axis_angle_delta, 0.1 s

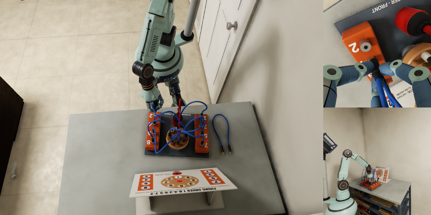R 329 -232 149, 32 5 -95, 93 15 32, 7, tips 0 -14 144, 9 6 142, -8 5 142. Base. Camera 875 -464 1213, -44 22 -87, 45 89 0

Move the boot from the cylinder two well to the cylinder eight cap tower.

position: -0.1 2.3 1.6; rotation: 0.03 0.25 -0.97 4.5; gripper: 3.3; thumb: 0.0 3.1 -2.4; index: -3.2 -2.3 -3.4; middle: 3.3 -2.0 -3.3
base: 0.0 0.0 0.0
